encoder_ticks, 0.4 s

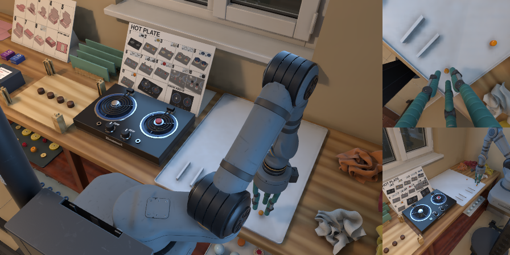R joints 63 -53 42 134 1 5 77, 398 -185 54, 0 0 -100, 100 -1 0, 30. Torso joints 830. Base. Camera -228 -276 982, 62 35 -70, 50 -87 1
2760,1449,2520,3575,2065,2103,2919,30,830,0,0,2048

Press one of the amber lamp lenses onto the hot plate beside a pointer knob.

2764,1442,2544,3563,2038,2091,2955,30,827,0,0,2048
